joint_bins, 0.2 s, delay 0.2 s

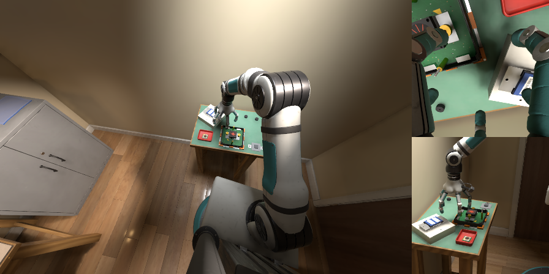R joints -27 43 90 -1 48 1, 587 272 107, 0 -1 -100, 89 46 0, 128, tips 0 -72 147, 68 -22 147, 43 58 147, -42 57 147, -70 -23 147. Torso joints 704. Camera 7 210 834, 48 16 -86, 31 -95 0

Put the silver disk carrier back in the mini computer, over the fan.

124 145 96 129 142 85 202 128 127 128 131 127 127 130 131 128 127 130 127 126 127 128 128
